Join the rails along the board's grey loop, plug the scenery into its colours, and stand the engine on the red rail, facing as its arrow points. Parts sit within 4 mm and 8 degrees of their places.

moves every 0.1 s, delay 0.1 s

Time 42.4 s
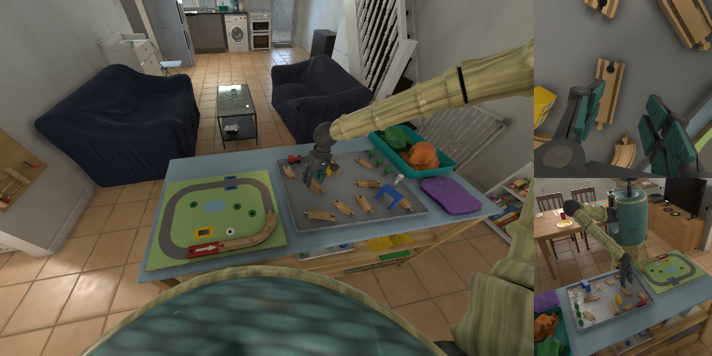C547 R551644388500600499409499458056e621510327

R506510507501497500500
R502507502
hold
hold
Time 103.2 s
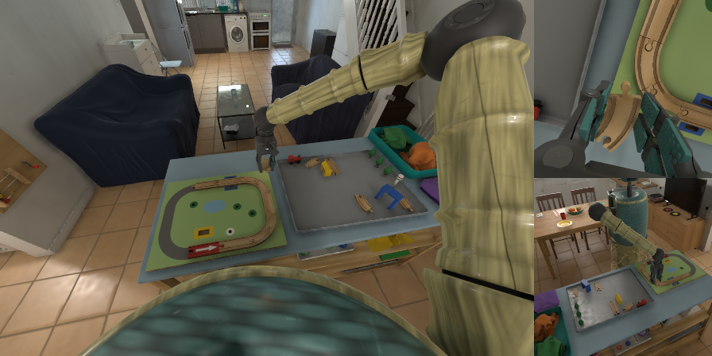C547 R497637401500600500402500478040e580513347

R448502488500516500500e454496504
R447502488500517501500e453497503
R448503488501517501500e453498501
R448502488501516501500e453498499
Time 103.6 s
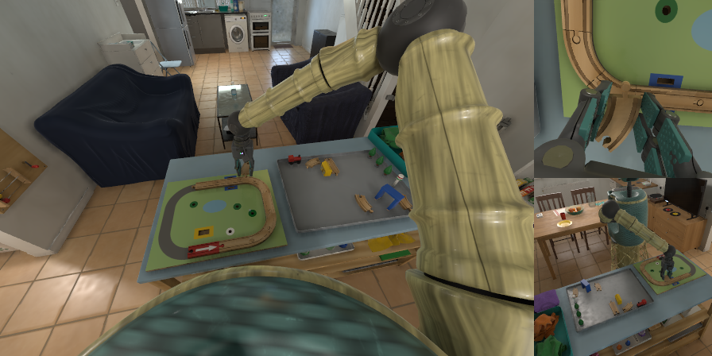C547 R472638395500600500400500506040e559512349

R448503487500516501500e452500497
R448503487500516500500e452501496
R448503488500516500500e452503495
R449503488500516500500e453504493
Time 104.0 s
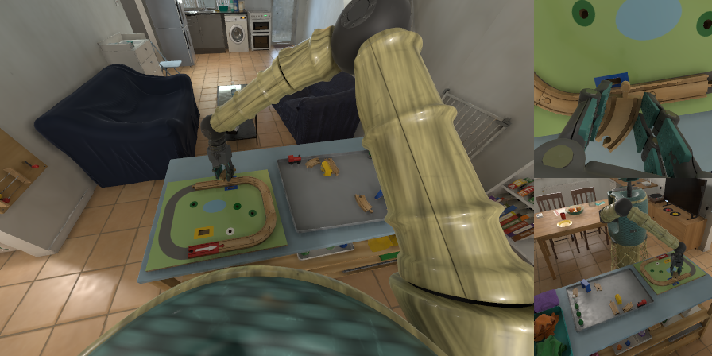C547 R449639390500600500405500530040e538511348

R448503488500517501500e453505491
R448503488501517501500e459512495
R448503487501516500500e471524503
R451505488500515500500e480535509
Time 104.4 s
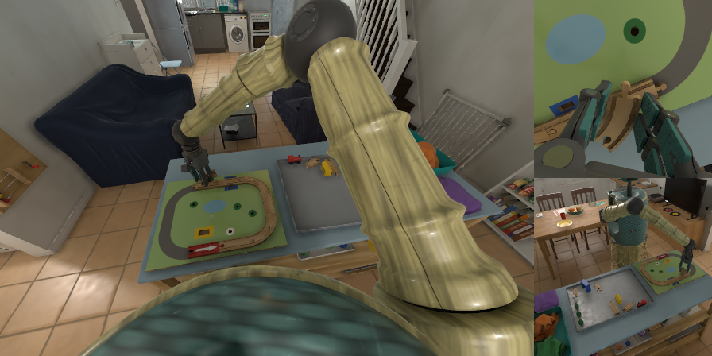C547 R426640385500600501415500553040e518515346

R455507490500515501500e483539510
R462509492501513501500e487539510
R470511493501509501500e490536509
R482512496501505501500e494528507
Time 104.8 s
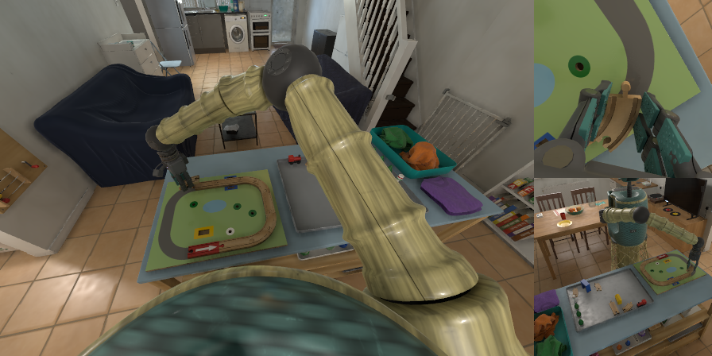C547 R407643380500600501429500570040e510531349

R491512498500503500500e497521505
R497507499
hold
hold
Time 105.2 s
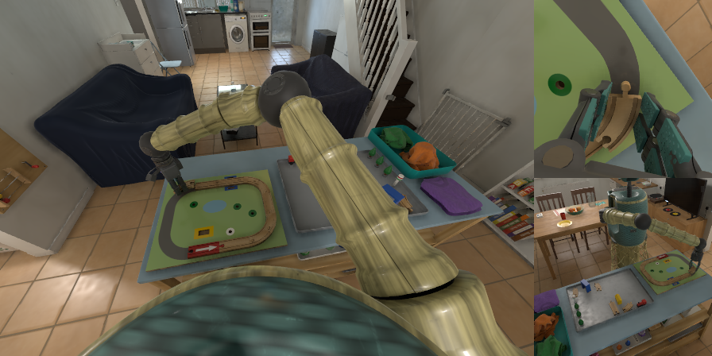C547 R402648379500600501433499574040e507540351

hold
hold
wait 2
R501500500
hold
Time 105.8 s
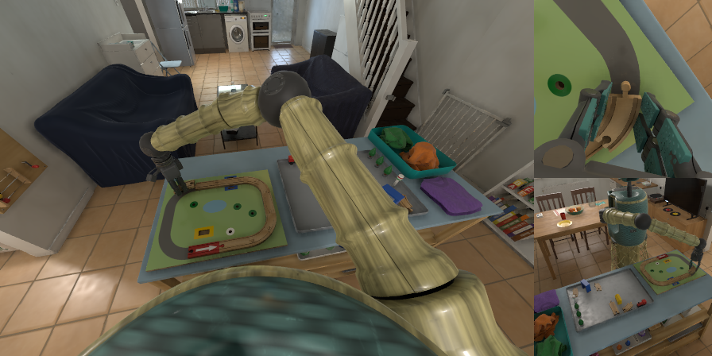C547 R402648379500600501433499574040e507540351

hold
hold
R499503501
R498507501500499500500
R498508500e501509502
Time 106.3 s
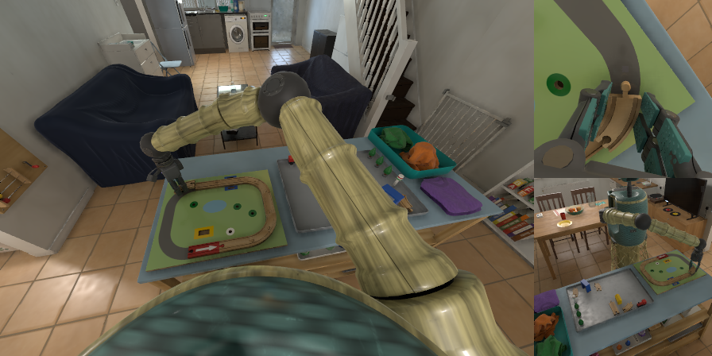C547 R402649380500600501432499574040e507540352

R499506500e503512504
R501504501e506512505
R501503501e506510504
R500505500e503507502
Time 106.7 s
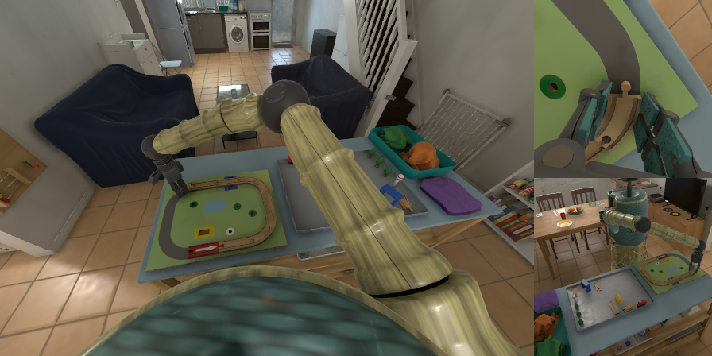C547 R401652380500600501432499573040e508545353

R500508499500501500500e500506501
R500506499
hold
hold
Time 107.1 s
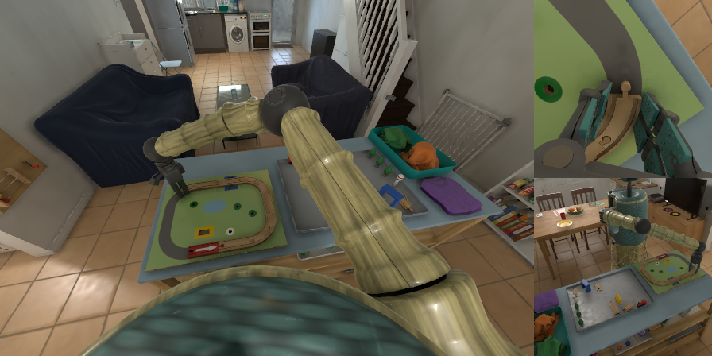C547 R401654380500600501433499574040e509548354

R500500500500500500515
hold
hold
hold
hold
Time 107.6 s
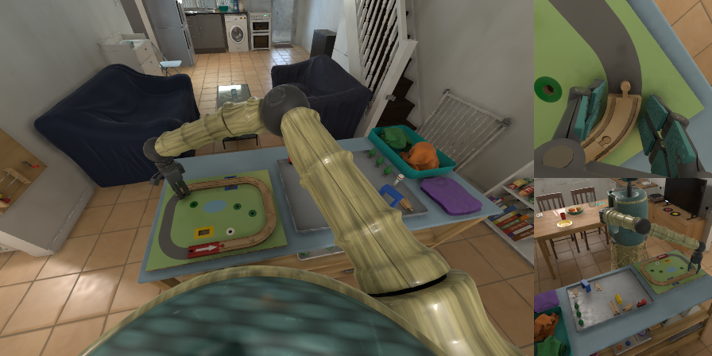C547 R401654380500600501433499574056e509548354

hold
R500488500
R503477499
R518472498500498500500e522480503
R535477497500495500500e538479507
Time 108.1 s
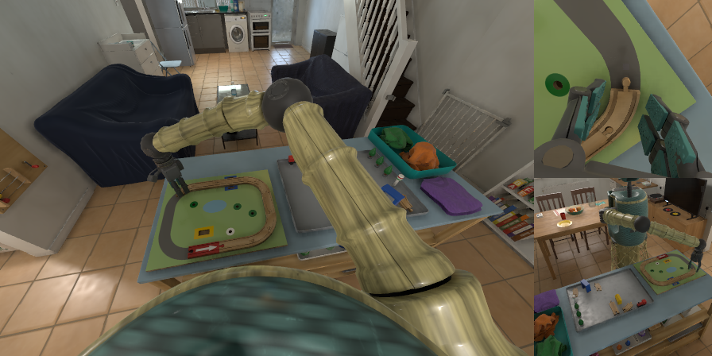C547 R402649380500600501433499574056e510544353

R549484499500493500500e548478508
R554491497500492500500e551481507
R555496496500492500500e552485506
R556498496499492500500e552487504
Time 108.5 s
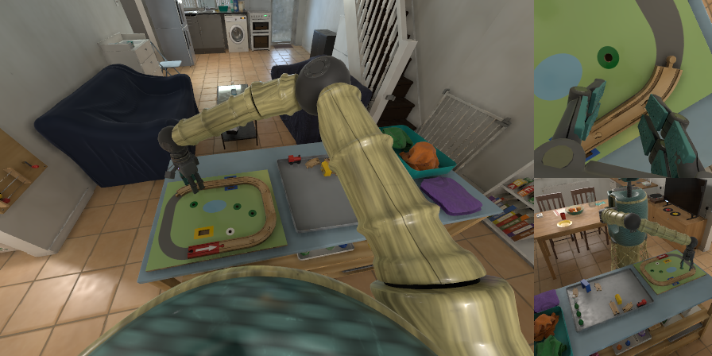C547 R423642378500600502425498566056e528535356

R557498497499492500500e551489502
R558499497499492499500e552490500
R557499496499492499500e551492498
R556499496500492499500e551493496
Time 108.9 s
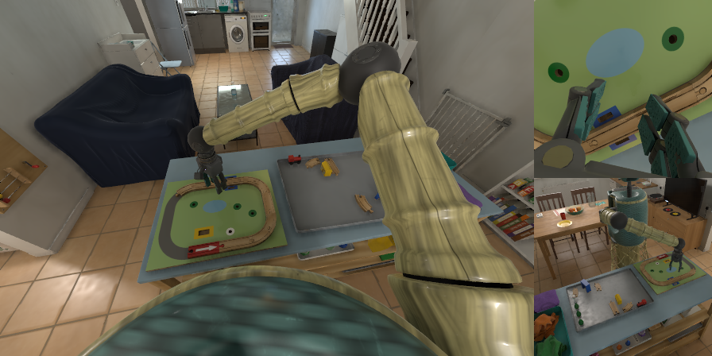C547 R447641377499600501418498557056e551529357

R556499496500492499500e551493494
R556499497499492499500e551494492
R556499497499492499500e552494489
R556499497500492499500e552496487
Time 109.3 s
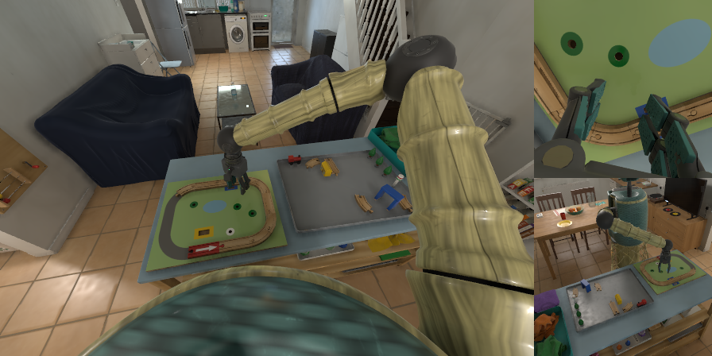C547 R471640375499600501412499547056e573526354

R557498497500492499500e552497485
R556499496499492500500e551499483
R556499496499492500500e551499480
R556499496500492499500e549500478
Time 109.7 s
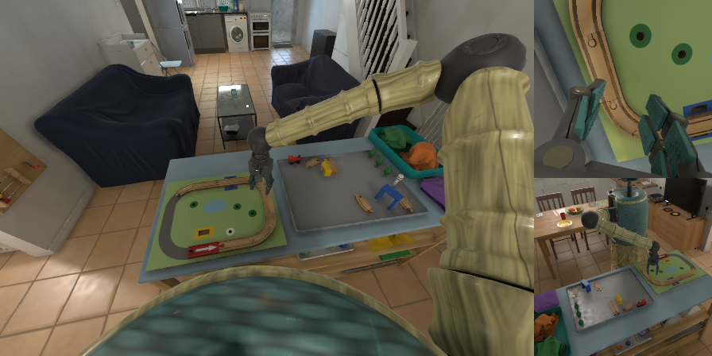C547 R495640373499600501407498536056e596525348

R555498497500492499500e548500476
R555498497500492499500e548501474
R555498497499492499500e547503472
R556498496499492499500e546504469
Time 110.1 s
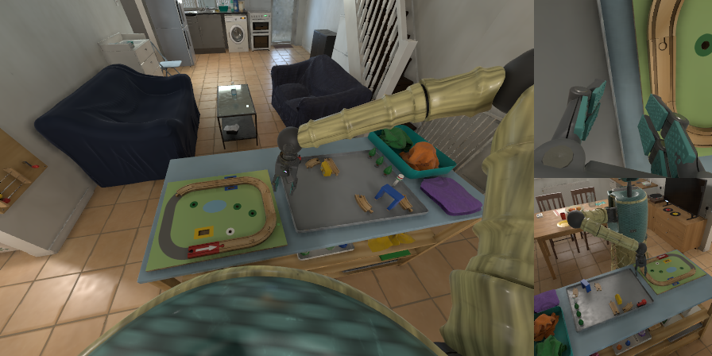C547 R519639372499600501403499524056e618525337

R556499497500493499500e545504467
R555498497500493499500e544505465
R556498496500492499500e542507463
R556498497500492499500e540508461
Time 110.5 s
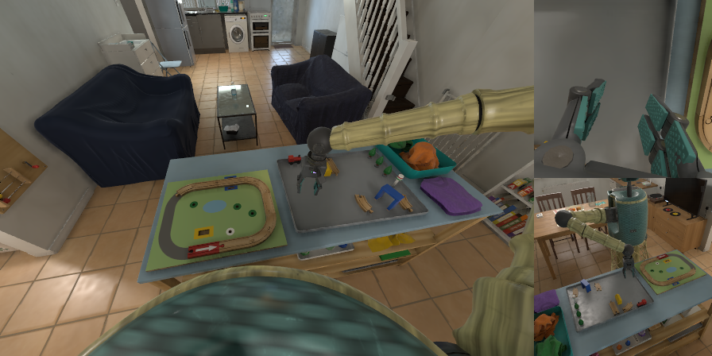C547 R544638370499600501401499513056e638527323

R555498497500492499500e537509461
R554498497500492499500e536512460
R556498496500492499500e534511458
R556499496500492499500e531512458
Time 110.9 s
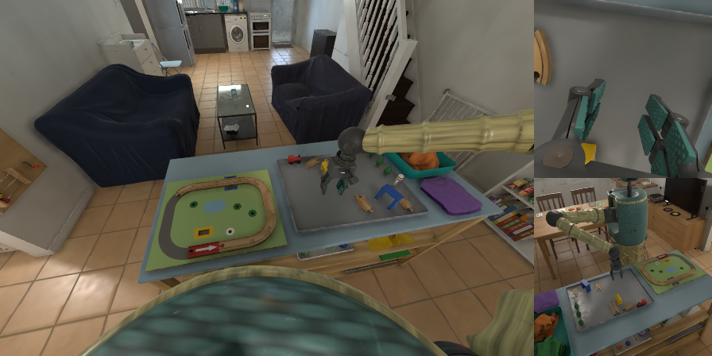C547 R568638369499600501400499500056e655532305

R555499497500493499500e528513458
R555500497500493499500e525516459
R553503497499493499500e522517463
R548508498500493499500e518516468
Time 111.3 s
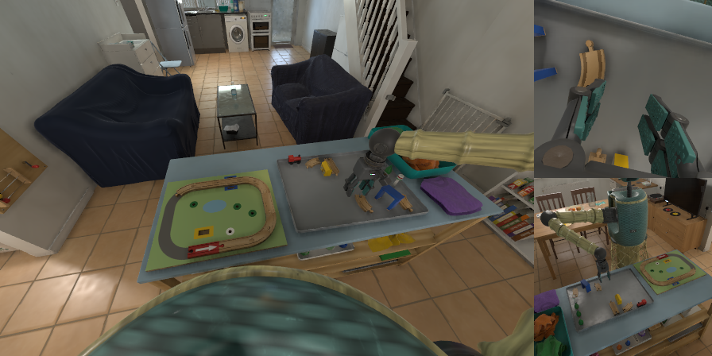C547 R591638367499600500401499489056e668538286

R534517498500495499500e511514481
R519524499500497499500e504511495
R507522501e500507504
R501516501500500499500e498504507
